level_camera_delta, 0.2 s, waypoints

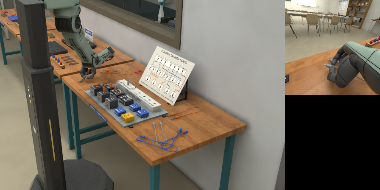R -412 1052 2407, -20 87 -45, -96 -8 27, 0, tips 23 42 129, 25 66 131, 8 54 75, -13 51 68. Base. Camera 1078, 0 44 90, 100 -1 0

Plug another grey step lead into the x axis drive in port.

R500498500500500500500t500505498i501495498m500500500r500499500 B500500500
